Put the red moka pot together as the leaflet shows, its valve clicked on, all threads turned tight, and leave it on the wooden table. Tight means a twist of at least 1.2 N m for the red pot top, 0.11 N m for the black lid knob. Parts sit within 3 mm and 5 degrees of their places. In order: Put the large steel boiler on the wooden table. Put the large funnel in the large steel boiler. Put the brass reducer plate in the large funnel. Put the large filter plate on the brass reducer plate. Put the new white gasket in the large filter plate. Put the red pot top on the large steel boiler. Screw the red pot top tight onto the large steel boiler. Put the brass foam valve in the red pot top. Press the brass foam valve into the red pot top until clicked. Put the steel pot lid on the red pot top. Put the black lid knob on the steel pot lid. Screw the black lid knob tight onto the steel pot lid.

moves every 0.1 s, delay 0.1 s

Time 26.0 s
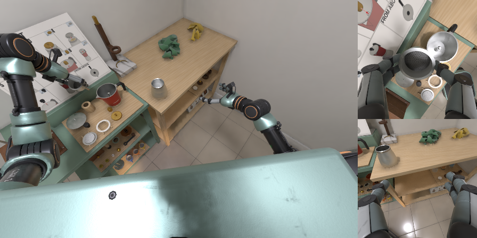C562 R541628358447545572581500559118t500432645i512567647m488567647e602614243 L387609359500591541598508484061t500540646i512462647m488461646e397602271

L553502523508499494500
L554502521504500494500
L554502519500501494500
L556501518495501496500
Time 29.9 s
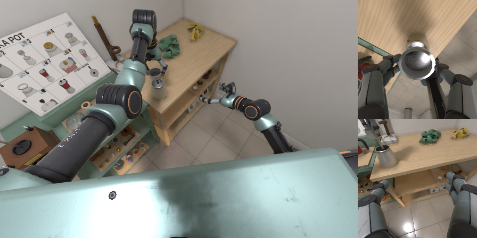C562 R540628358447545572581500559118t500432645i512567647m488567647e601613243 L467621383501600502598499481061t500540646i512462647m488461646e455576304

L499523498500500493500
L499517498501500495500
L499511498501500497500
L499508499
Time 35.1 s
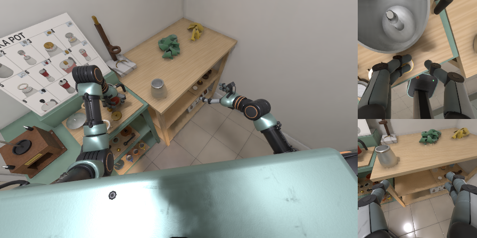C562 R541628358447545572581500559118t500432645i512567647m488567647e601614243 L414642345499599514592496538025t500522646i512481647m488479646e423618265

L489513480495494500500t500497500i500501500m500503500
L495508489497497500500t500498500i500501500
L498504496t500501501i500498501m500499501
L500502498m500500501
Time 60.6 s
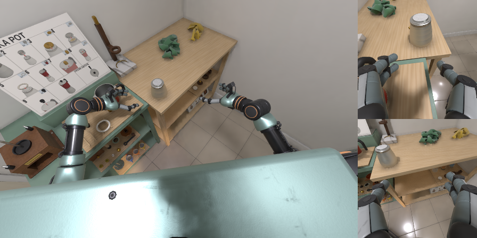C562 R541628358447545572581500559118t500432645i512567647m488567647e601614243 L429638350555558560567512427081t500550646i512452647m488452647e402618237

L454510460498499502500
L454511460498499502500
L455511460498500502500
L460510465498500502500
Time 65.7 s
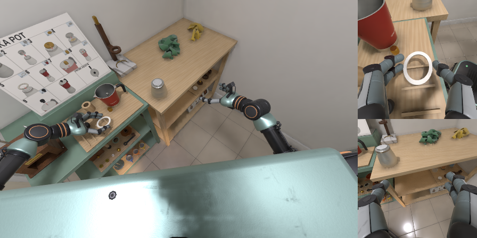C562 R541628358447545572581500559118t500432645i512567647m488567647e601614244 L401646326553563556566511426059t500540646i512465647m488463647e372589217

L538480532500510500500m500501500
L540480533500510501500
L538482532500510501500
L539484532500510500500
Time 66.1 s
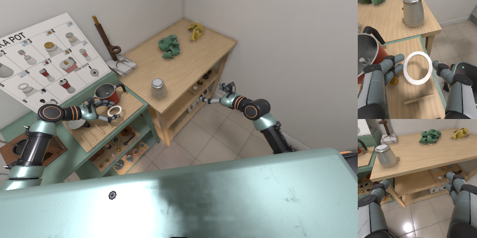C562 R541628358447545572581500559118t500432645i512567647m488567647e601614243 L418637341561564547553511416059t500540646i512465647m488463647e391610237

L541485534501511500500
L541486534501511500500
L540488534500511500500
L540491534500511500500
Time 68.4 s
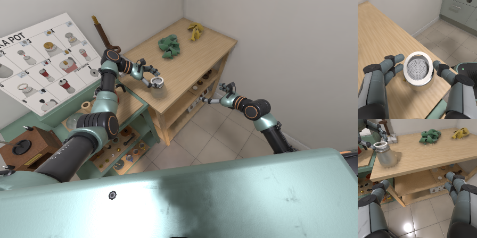C562 R541628358447545572581500559118t500432645i512567647m488567647e601613243 L467631383575564516511512401059t500541645i512465647m488463647e432596294

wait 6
L500501499
L500504500
L500505500
L499503499
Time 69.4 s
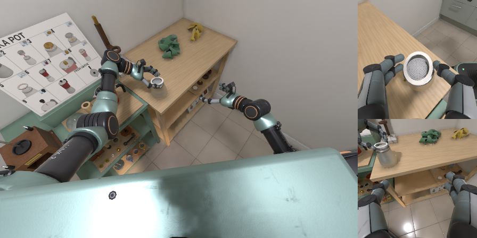C562 R541628358447545572581500559118t500432645i512567647m488567647e601613243 L467632383576564516511512401059t500541645i512465647m488463647e432596294

L499502499m500501500
Lt500501500i500499500m500499500
Lt500503500i500497500m500497500
Lt500504500i500496500m500496500
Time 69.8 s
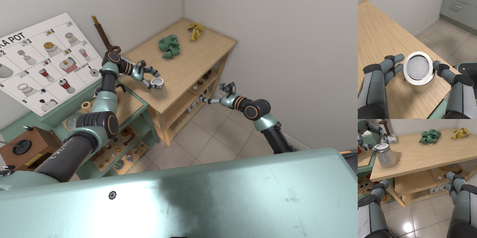C562 R541628358447545572581500559118t500432645i512567647m488567647e601613243 L467633383576564516511512401060t500541645i512465647m488463647e432595294

Lt500505500i500495500m500495500
Lt500506500i500490500m500492500
Lt500504500i500491500
hold
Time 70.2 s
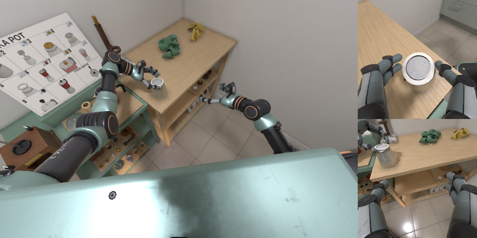C562 R541628358447545572581500559118t500432645i512567647m488567647e601613243 L467633383575564516511512401073t500547645i512458647m488456647e432595294

hold
L500498499t500502501i500497500m500497500
L500493499
L500488498
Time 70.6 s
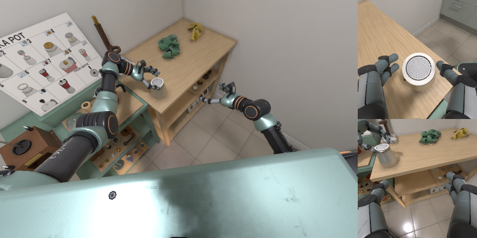C562 R541628358447545572581500559118t500432645i512567647m488567647e601613243 L467632383575564516511512401081t500550646i512452647m488452647e432595294

L500486498
L500487499
L499491499500500499500
hold
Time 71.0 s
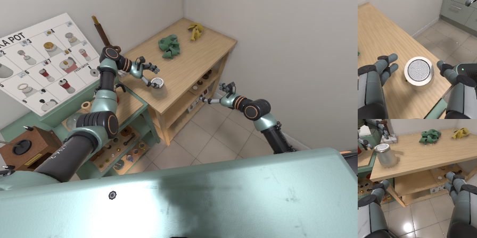C562 R541628358447545572581500559118t500432645i512567647m488567647e601613243 L467628383576564516511512401082t500550646i512452647m488451647e432595294

hold
hold
L500499499
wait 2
R493501501501498500500 L493499497500498501500t500508500i500491500m500492500
R486505504501496501500 L484498495500495503500t500515500i500485500m500485500
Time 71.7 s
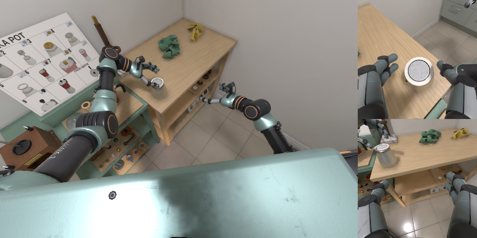C562 R540628358447545572580500559118t500432645i512567647m488567647e600615243 L467627383576563516511512401082t500550646i512451647m488451647e431596294

R476509507501494502500 L470498493500491505500
R467513510502492503500 L458497491500488507500t500509499
R459516513503490503500 L451496489499486509500
R454519515503488504500 L447496488497484511500t500501500
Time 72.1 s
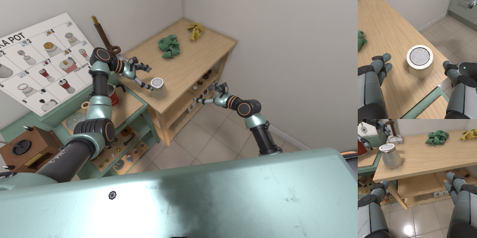C562 R531632361440542568575501566118t500432645i512567647m488567647e587621245 L455627381569568525522513403110t500564646i512438647m488437647e427601289

R451520516503487504500 L445497488494483513500
R448521516503486504500 L443496488492483514500t500499500
R447521517504486504500 L442496488489482515500
R448521517504486504500 L442496488486481516500
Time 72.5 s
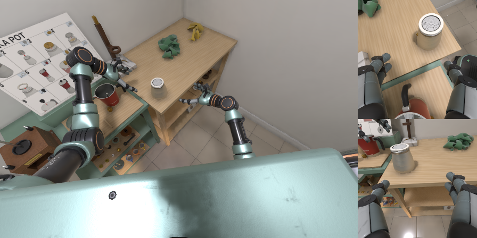C562 R506642369424534555559502581118t500432645i512567647m488567647e559626259 L427626375543584533546511412111t500565646i512437647m488436647e416604282

R452521516503487504500 L442495489483481517500
R457519515503488503500 L443496490481482517500
R467516511502491502500 L450497491481485515500
R476512508501494502500 L458498492482487512500
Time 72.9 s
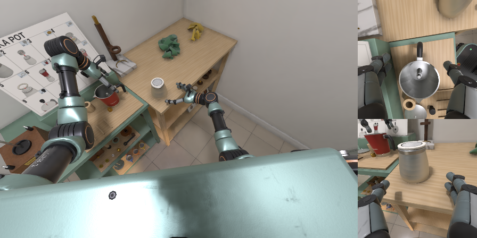C562 R486651375413527541543500590118t500432645i512567647m488567647e548621275 L402625371514597518567504426111t500564646i512437647m488436647e411595288

R485508504501496501500 L467499494486490510500
R494504501 L479501495490494507500
L490501497495497504500
R501499499500500500500 L498500499
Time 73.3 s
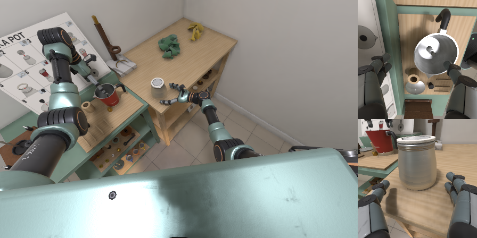C562 R480654377411525537538500592118t500432645i512567647m488567647e546619279 L388626368501600500576499435111t500564646i512437647m488436647e410587294

L501500499500500501500
hold
hold
hold
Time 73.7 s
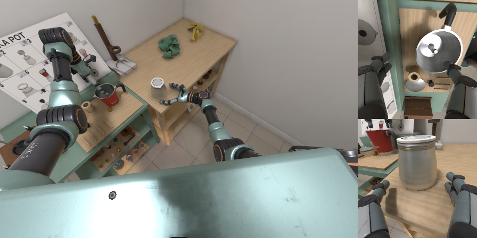C562 R480654377411525537538500592118t500432645i512567647m488567647e546619279 L388626368500600500576500435111t500564646i512437647m488436647e411587294

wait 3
R501498498 L502499499
L503499499
R501498499
hold
hold
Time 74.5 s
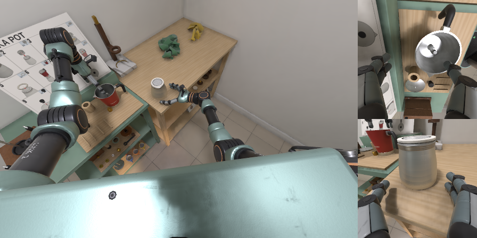C562 R480654377411525537538500592118t500432645i512567647m488567647e546619279 L389626368500600500576500435111t500564646i512437647m488436647e411587294

Rt500505500i500496500m500496500
Rt500506500i500495500m500495500
Ri500495500m500495500
Rt500506502i500495501m500495501
Rt500500501i500499500m500499500
Rt500505502i500494501m500494501
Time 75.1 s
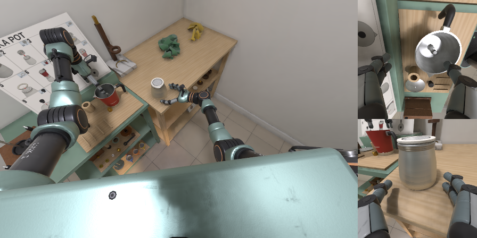C562 R480654377411525537538500592106t500438646i512561647m488561647e546619279 L389626368500600500576500435111t500564646i512437647m488436647e411587294

R502499498t500510501i500490501m500490501
R509498495t500506501i500495501m500495501
R517496492t500495499i500505500m500505500
R525495489t500487498i500513499m500513499
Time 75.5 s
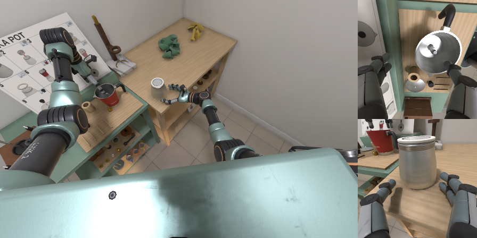C562 R482654376411525537538500592091t500446648i512554648m488554648e549621277 L389626368500600500576500435111t500564646i512437647m488436647e411587294

R530495487t500488498i500512499m500512499
R532495486i500507499m500507499
R530495487
R524493490500502500500
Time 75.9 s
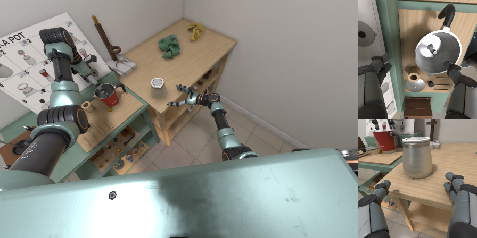C562 R493652371411525537538500592116t500433646i512566647m488566647e555623272 L389626368500600500576500435111t500564646i512437647m488436647e411587294

R519490493499504499500
R523486492498508497500
R531481490497512496500
R539476487496515496500
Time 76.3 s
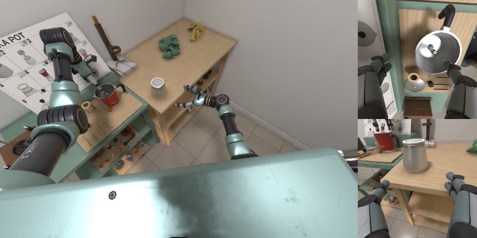C562 R504648368414528542544501590118t500432645i512567647m488567647e563625264 L389626368500600500576500435111t500564646i512437647m488436647e411587294

R545473485496516495500
R548471485496517495500
R549470485496518495500
R544472486496517495500
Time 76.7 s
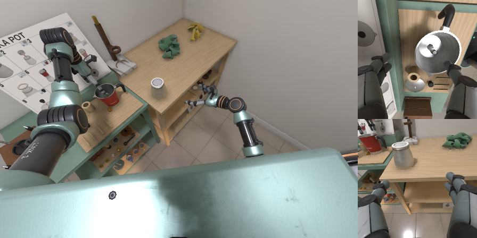C562 R526636362431539561567502574118t500432645i512567647m488567647e586622247 L389626368500600500576500435111t500564646i512437647m488436647e411587294

R536477488497515496500
R525484492498511497500
R515490495499506499500
R507495498
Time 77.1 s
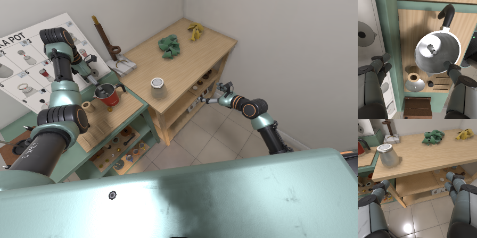C562 R539627358446545571580500560118t500432645i512567647m488567647e601614244 L388626368500600500576500435111t500564646i512437647m488436647e411587294

R502498499500501500500
hold
hold
hold
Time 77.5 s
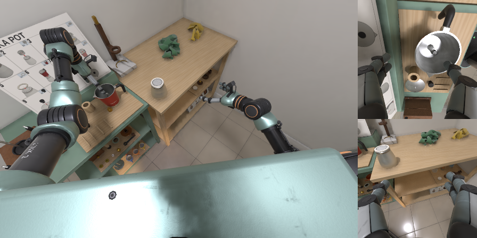C562 R541627358447545572581500559118t500432645i512567647m488567647e602613243 L388626368500600500576500435111t500564646i512437647m488436647e411587294

hold
hold
R500500499 L499499499
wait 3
B500496504
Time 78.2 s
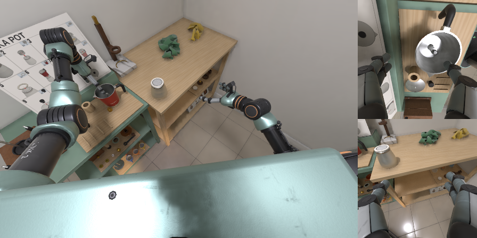C562 R541627358447545572581500559118t500432645i512567647m488567647e602613243 L388626368500600500576500435111t500564646i512437647m488436647e411587294

B501484514
B502469526
B503461533
B503464530
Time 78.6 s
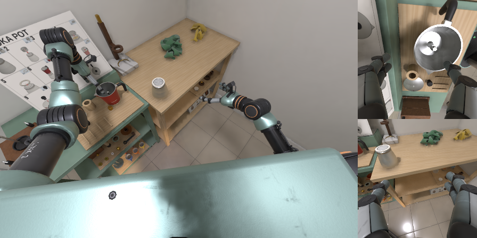C562 R541627358448545572581500559118t500432645i512567647m488567647e606613245 L389627368501600500576499435111t500564646i512437647m488436647e414587294

B502478518
hold
hold
hold
